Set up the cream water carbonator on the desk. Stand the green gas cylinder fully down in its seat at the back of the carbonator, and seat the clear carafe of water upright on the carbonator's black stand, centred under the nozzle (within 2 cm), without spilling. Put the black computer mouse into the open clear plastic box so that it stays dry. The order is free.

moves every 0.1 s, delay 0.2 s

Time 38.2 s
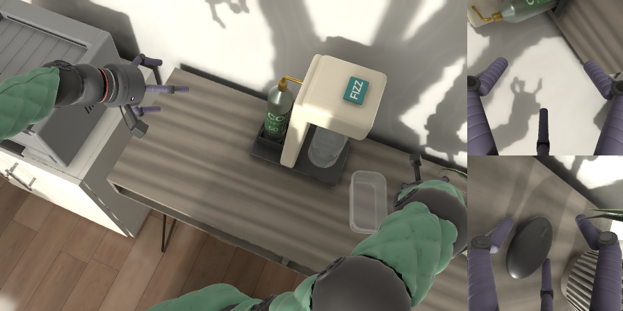C565 R633763348556573539560432542087e570642292 L468688380565564541456576452102e413601282

hold
hold
hold
hold
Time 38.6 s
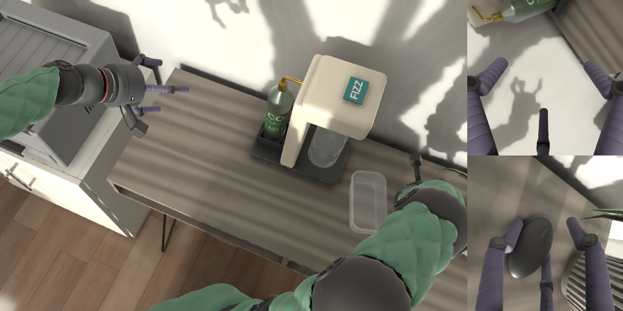C565 R633763348556573539560432542065e570642292 L468688380565564541456576452102e413601282

hold
hold
hold
hold
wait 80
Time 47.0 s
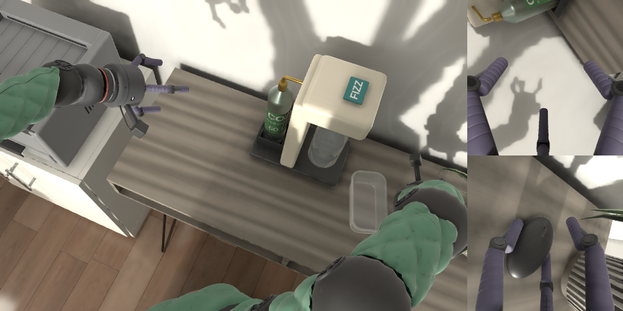C565 R633763348556573539560432542065e570642292 L468688380565564541456576452102e413601282

hold
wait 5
R495491496
R489482492
R482471487
